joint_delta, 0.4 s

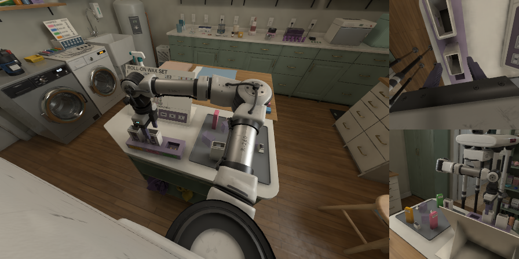R joints 7 105 -86 109 -74 88 6, 541 353 127, 0 0 -100, 99 12 0, 60. Torso joints 633. Base. Camera 244 29 564, 63 24 -74, 36 -93 0

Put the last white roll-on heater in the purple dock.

R550536520526536502652500 B500500500
